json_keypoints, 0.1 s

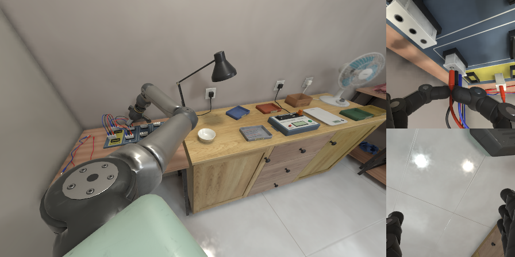R 322 -412 -6, 0 0 -100, 0 100 0, 126, tips 0 -75 145, 23 74 147, 0 74 147, -23 74 147. L 310 832 60, -29 56 -77, -88 -48 -1, 0, tips 0 10 129, 23 -89 140, 0 -8 131, -23 -89 140. Base. Head 45 38. Camera 114 60 551, 56 56 -62, 71 -71 0
{"right": {"points": [322.4, -411.7, 114.4, 322.2, -484.6, -5.7, 322.2, -338.5, -5.5], "thumb": [0.0, -75.3, 145.1], "index": [23.0, 73.6, 146.7], "middle": [0.0, 73.6, 146.7], "ring": [-23.0, 73.6, 146.7]}, "left": {"points": [345.5, 765.1, 153.1, 301.4, 827.5, 60.0, 319.2, 837.2, 60.3], "thumb": [0.0, 10.4, 129.4], "index": [23.0, -89.2, 139.8], "middle": [0.0, -7.6, 131.3], "ring": [-23.0, -89.4, 139.5]}, "base": [0.0, 0.0, 0.000], "head": [0.786, 0.664]}

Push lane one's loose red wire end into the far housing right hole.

{"right": {"points": [322.6, -411.6, 114.4, 322.4, -484.6, -5.6, 322.5, -338.5, -5.6]}, "left": {"points": [346.5, 764.7, 145.5, 302.5, 826.7, 52.1, 320.3, 836.3, 52.3], "thumb": [0.0, -3.6, 119.4], "index": [23.0, -86.4, 141.0], "middle": [0.0, 15.4, 114.8], "ring": [-23.0, -84.4, 142.5]}}
